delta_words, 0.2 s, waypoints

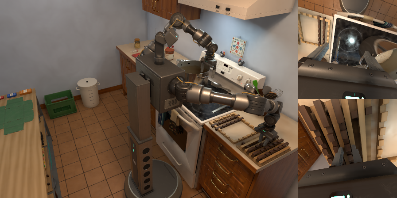R 740 1024 1012, 0 100 0, -45 0 89, 27. L 433 729 1448, 0 100 0, -47 0 88, 110. Base. Camera 2000, -1 55 83, 100 1 0

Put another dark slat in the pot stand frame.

R down 17 away 1 tipaway 1 cw 1 close 27 L right 0 B500500500
